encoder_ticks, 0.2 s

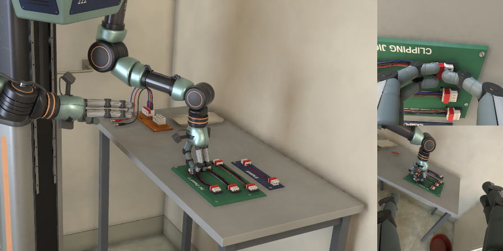R joints -59 42 131 -62 30 136, 245 -135 280, 47 83 -29, 83 -32 45, 126, tips 0 -75 146, 12 74 147, -12 74 147. L joints -15 -4 97 -4 -82 -35, 326 214 20, 0 0 -100, -82 57 0, 3, tips 0 11 130, 12 -9 131, -12 -9 131. Torso joints 874. Base. Camera 930 -1233 736, -38 86 -34, 90 42 6
1382,2532,3544,1341,2390,3593,126,0,-75,146,12,74,147,-12,74,147,1880,2000,3152,2001,1114,1644,3,0,11,130,12,-9,131,-12,-9,131,874,0,0,2048

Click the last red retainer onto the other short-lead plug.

1384,2530,3545,1335,2391,3601,126,0,-75,146,12,74,147,-12,74,147,1882,2001,3136,2001,1127,1646,0,0,-7,117,12,6,121,-12,5,123,873,0,0,2048
